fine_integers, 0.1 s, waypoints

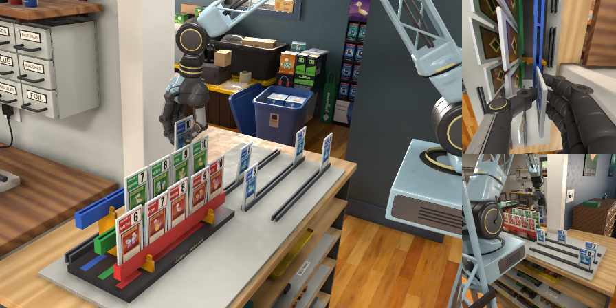R 742 175 246, 10 -1 -100, 99 -9 10, 0, tips 0 -12 175, 30 10 178, 0 10 178, -30 10 178. Base. Camera 92 1245 743, 39 -83 -40, -89 -45 5
74183,17487,24610,22608,20691,967,0,0,-1234,17541,3034,1029,17753,0,1027,17817,-3034,1046,17822,0,0,0

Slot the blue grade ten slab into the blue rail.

74149,17558,24720,22607,20686,973,296,0,-1351,17552,3034,1270,17726,0,1268,17784,-3034,1282,17796,84,0,5
